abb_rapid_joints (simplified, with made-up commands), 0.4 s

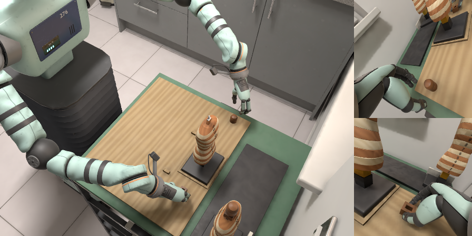R joints 47 20 -17 66 56 -62 43, 654 -125 32, 0 45 -89, 100 0 0, 8, tips 13 25 104, 14 53 105, 5 37 59. L joints 70 52 -70 65 99 -45 6, 657 249 71, 0 0 -100, -87 50 0, 38, tips 13 -14 105, 20 -65 105, 5 -65 105. Torso joints 227. Base. Camera 856 -448 983, -32 48 -82, 83 55 -1
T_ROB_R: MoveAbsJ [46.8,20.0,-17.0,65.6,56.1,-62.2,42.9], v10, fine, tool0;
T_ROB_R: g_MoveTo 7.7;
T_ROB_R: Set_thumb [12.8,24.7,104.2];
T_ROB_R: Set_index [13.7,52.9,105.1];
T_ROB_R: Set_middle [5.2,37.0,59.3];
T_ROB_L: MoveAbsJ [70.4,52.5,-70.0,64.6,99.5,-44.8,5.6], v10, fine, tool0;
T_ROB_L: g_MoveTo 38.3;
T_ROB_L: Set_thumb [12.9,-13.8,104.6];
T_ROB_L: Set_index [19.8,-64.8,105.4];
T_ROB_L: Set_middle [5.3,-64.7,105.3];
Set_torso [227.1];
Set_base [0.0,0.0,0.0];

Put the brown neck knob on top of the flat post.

T_ROB_R: MoveAbsJ [49.3,21.3,-16.1,74.4,57.9,-73.9,53.2], v200, fine, tool0;
T_ROB_R: g_MoveTo 0.0;
T_ROB_R: Set_thumb [13.8,40.7,99.2];
T_ROB_R: Set_index [15.2,38.2,100.0];
T_ROB_R: Set_middle [5.3,37.1,55.4];
T_ROB_L: g_MoveTo 38.5;
T_ROB_L: Set_thumb [12.9,-13.3,104.6];
T_ROB_L: Set_index [20.7,-64.8,105.4];
T_ROB_L: Set_middle [5.3,-64.4,105.3];
Set_base [0.0,-0.1,0.0];
